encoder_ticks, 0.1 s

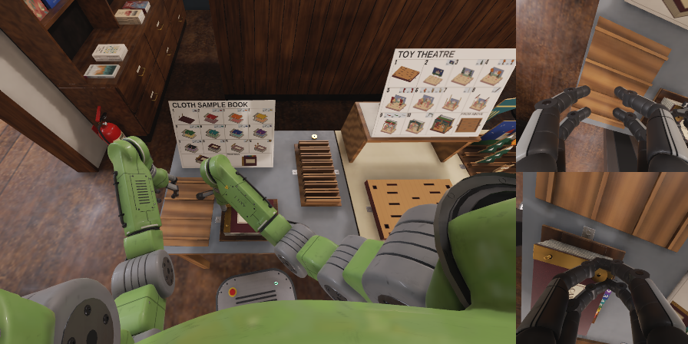R joints -36 7 15 78 136 125 161, 429 50 874, 0 0 -100, 98 18 0, 0, tips 19 -6 147, 18 2 145, -18 11 148, -18 3 143. L joints 9 -19 63 60 133 130 -138, 474 262 947, 1 0 -100, 15 -99 0, 34, tips 18 25 147, 18 -25 147, -18 -25 147, -18 25 146. Torso joints 829. Base. Head -10 60. Camera 100 -10 1659, 49 -9 -87, -17 -98 0
1643,2130,2221,2937,3595,3471,3884,0,19,-6,147,18,2,145,-18,11,148,-18,3,143,2153,1832,2770,2725,3560,3527,480,34,18,25,147,18,-25,147,-18,-25,147,-18,25,146,829,0,0,2048,1934,2730

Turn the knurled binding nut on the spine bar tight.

1642,2127,2218,2942,3594,3474,3921,0,18,10,139,18,-15,136,-18,-13,136,-18,15,137,2153,1831,2771,2726,3559,3528,479,34,18,25,147,18,-25,147,-18,-25,147,-18,25,147,829,0,0,2048,1934,2730
